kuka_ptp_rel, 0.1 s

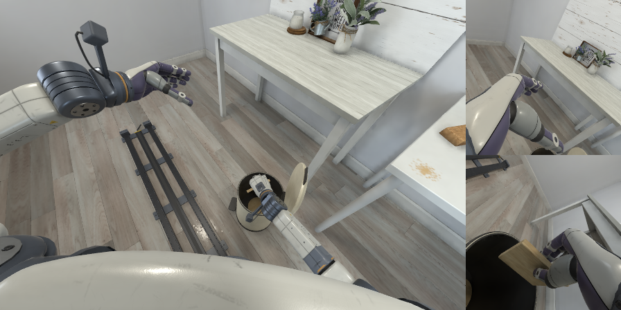R joints 5 14 -43 84 -26 -28 19, 514 -55 441, 48 -15 -87, 70 66 27, 9, tips 16 33 125, 21 58 126, 4 56 125, -13 54 123, -27 52 109. L joints 47 78 -38 135 -123 42 -74, 504 185 950, 30 -82 -49, -94 -33 -3, 96, tips 15 12 123, 21 -106 124, 4 -106 125, -13 -107 122, -28 -104 102. Torso joints 503. Base. Camera 123 11 1206, 58 9 -81, 15 -99 0

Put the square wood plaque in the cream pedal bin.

R: PTP_REL {A1 0.00, A2 -0.23, A3 0.12, A4 -0.46, A5 -0.30, A6 0.30, A7 0.12}
R: GRIP(17.3)
R: SET_thumb({thumb_x -0.2, thumb_y -4.3, thumb_z -0.3})
R: SET_index({index_x 0.0, index_y 4.5, index_z -0.4})
R: SET_middle({middle_x 0.0, middle_y 4.8, middle_z 0.1})
R: SET_ring({ring_x 0.5, ring_y 5.2, ring_z 0.1})
R: SET_little({little_x -1.0, little_y 6.3, little_z 0.3})
